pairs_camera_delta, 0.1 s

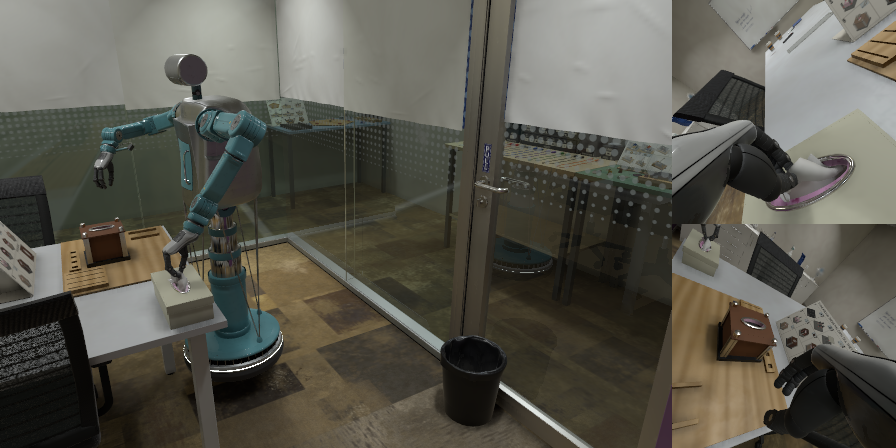R -994 -172 2086, 2 94 34, -27 33 -91, 30, tips 15 25 124, 24 69 126, 7 70 125. L -498 152 1520, 1 94 33, 71 -24 66, 0, tips 16 -42 123, 21 -54 125, 4 -53 125. Base. Camera 1517, -2 -94 -34

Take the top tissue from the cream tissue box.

R: position x=+0 y=+0 z=+0 grip=+1 thumb thumb_x=+0 thumb_y=+0 thumb_z=+0 | L: position x=+0 y=-6 z=-2 thumb thumb_x=+0 thumb_y=-2 thumb_z=-1 index index_x=+0 index_y=+2 index_z=+0 middle middle_x=+0 middle_y=+0 middle_z=+0
